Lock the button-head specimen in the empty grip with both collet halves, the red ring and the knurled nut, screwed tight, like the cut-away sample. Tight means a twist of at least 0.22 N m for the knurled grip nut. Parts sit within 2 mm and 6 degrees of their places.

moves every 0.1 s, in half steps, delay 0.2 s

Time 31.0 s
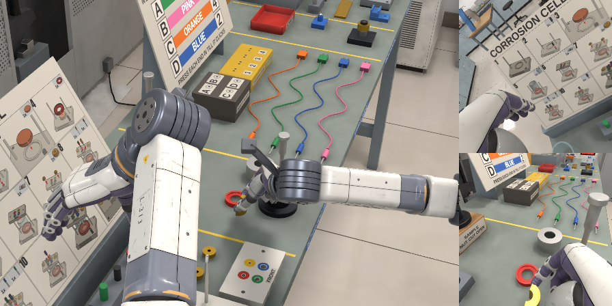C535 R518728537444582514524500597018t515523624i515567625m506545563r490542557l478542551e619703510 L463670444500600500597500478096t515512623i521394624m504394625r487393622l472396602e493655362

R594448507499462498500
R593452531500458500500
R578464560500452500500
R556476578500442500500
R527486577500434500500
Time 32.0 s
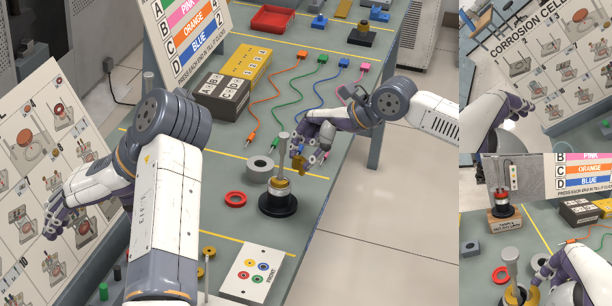C535 R540716556459583463436502577018t515523624i515567625m506545563r489542556l478542551e643685508 L463670444500600500597500478096t515512623i521394624m504394625r487393622l472396602e493655362

R466504514502434499500
R470502490503456501500
R481504477503476501500
R493504481
hold
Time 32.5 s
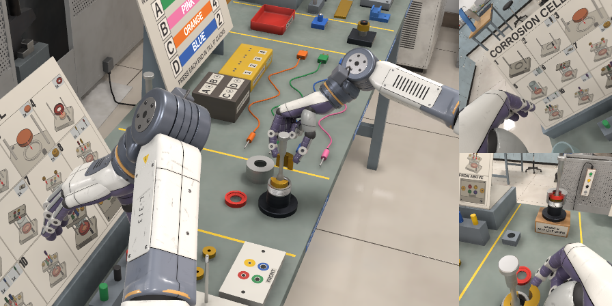C535 R533718557481583448407502538018t515523624i515567625m506545563r489542556l478542551e625677519 L463670444500600500597500478096t515512623i521394624m504394625r487393622l472396602e493655362

hold
hold
R496502493503496501500
R493506488507492500500
R494512490507492500500
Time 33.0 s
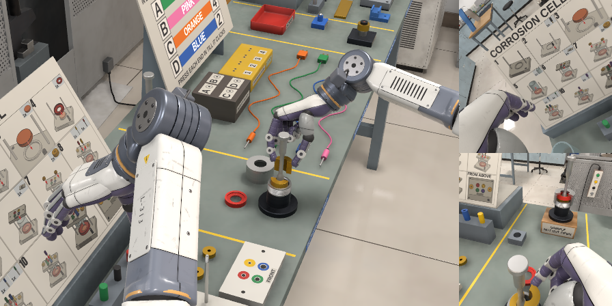C535 R533718556481584449407501536018t515523624i515567625m506545563r489542556l478542551e625677519 L463670444500600500597500478096t515512623i521394624m504394625r487393622l472396602e493655362

R498516497
R498516497
R497514495
R498512494
R499510498
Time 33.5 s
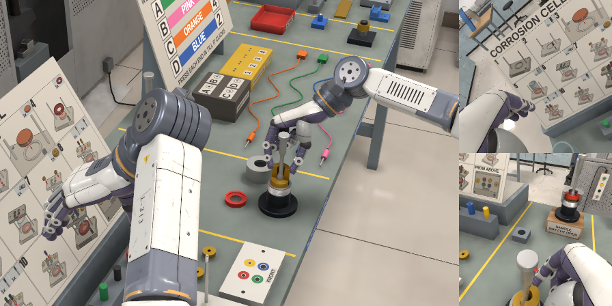C535 R532722554483585451406500533018t515523624i515567625m506545563r489542556l478542551e625678519 L463670444500600500597500478096t515512623i521394624m504394625r487393622l472396602e493655362

R500508500
R500506500
R500504500
hold
R500500500
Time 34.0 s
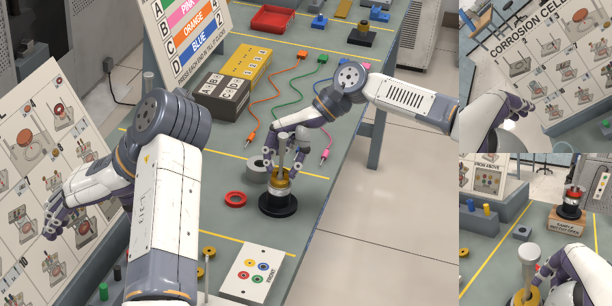C535 R531724554483585451406500533018t515523624i515567625m506545563r489542556l478542551e625679519 L463670444500600500597500478096t515512623i521394624m504394625r487393622l472396602e493655362

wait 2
R500508500
R500516500
R500518500
R500514500
hold
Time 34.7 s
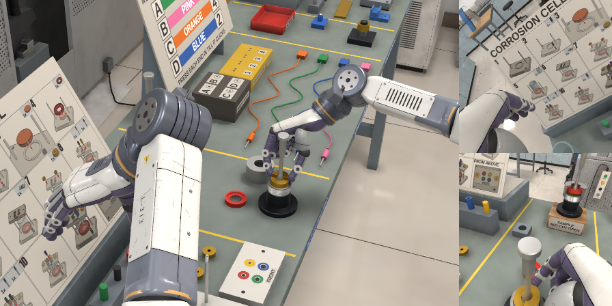C535 R532727554483585451406500533018t515523624i515567625m506545563r489542556l478542551e624679519 L463670444500600500597500478096t515512623i521394624m504394625r487393622l472396602e493655362

R499502498
hold
hold
hold
Ri501489498r500501500
Rt501504500i500501501m500500502
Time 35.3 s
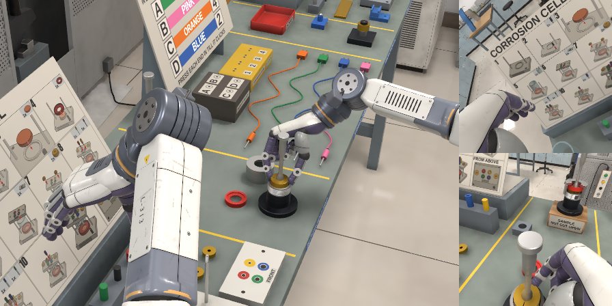C535 R531727554483585451406500533018t515523624i515567625m506545563r489542556l478542551e624680519 L463670444500600500597500478096t515512623i521394624m504394625r487393622l472396602e493655362

Rt501490502i500516502m500499505r500499502l501499501
Rt500474501i499532500m500497506r500499503l501498503
Rt499471499i500535497m500500506r500498505l501498506
Rt500478498m500500506l500499504
Rt500485497m500501505r501498504
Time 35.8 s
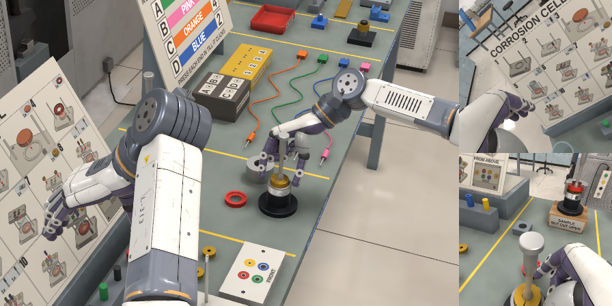C535 R531727554483585451406500533059t515498625i515601625m506543570r490541560l479540555e624680519 L463670444500600500597500478096t515512623i521394624m504394625r487393622l472396602e493655362

Rm500500504r500498504l500500502
Rt500496499r500499503
Rr500500502
Rr500501501l500500501e497520495
Rr500501501e493542488
